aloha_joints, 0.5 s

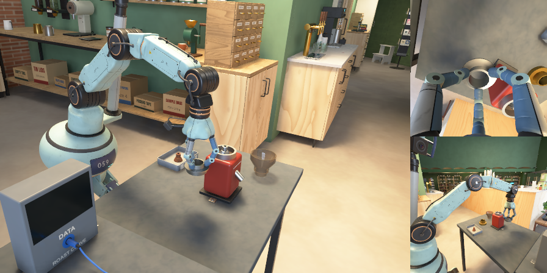R joints 12 34 60 2 75 -104, 585 -128 174, 0 0 -100, -2 100 0, 40, tips 0 -27 145, 24 14 146, -25 14 146. Torso joints 157. Base. Camera 1003 -848 626, -44 80 -40, 86 50 5
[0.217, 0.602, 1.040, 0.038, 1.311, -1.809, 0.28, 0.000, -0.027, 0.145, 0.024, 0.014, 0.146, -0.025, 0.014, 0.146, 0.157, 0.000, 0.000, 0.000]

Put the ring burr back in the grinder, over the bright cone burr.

[0.050, 0.614, 0.814, 0.010, 1.516, -1.804, 0.18, 0.000, -0.007, 0.136, -0.004, -0.002, 0.131, 0.003, 0.000, 0.131, 0.157, 0.000, 0.000, 0.000]
